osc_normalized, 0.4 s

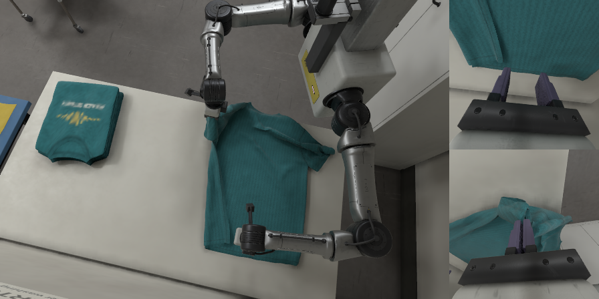R 473 80 153, 0 0 -100, -35 -94 0, 3. L 417 559 108, 0 0 -100, -94 34 0, 48. Base. Camera 534 575 1138, -8 -33 -94, -99 14 3

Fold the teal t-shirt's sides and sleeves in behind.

[-0.324, 0.120, -0.047, 0.011, 0.006, 0.013, 0.97, 0.000, 0.000, 0.000, 0.000, 0.000, 0.000, -0.01, 0.000, 0.000, 0.000]
